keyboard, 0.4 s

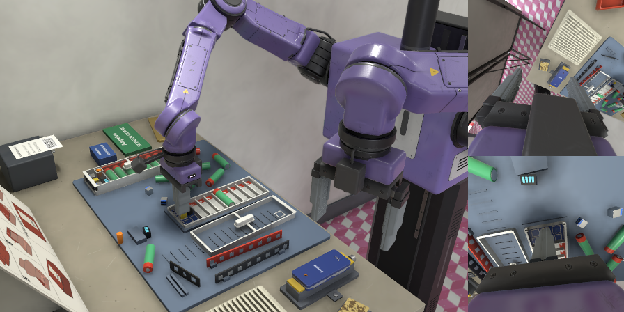R -112 667 907, 0 100 0, -57 0 82, 0. L 166 437 559, 0 100 0, -80 0 60, 94. Base. Camera 1505, 0 51 86, 100 0 0

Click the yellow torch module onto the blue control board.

R> a14 r15 w14 e10 B 0 0 0.1
